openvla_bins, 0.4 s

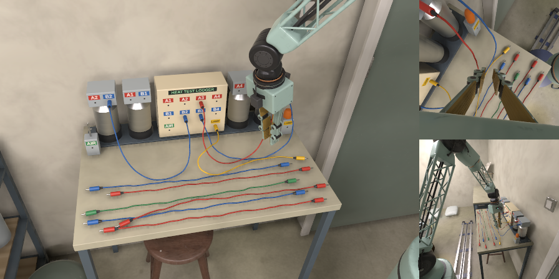R 203 -15 1179, 14 66 74, 58 55 -60, 24. Base. Camera 847, 4 -77 -63

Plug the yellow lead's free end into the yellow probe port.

168 143 135 125 172 166 34 128 128 128
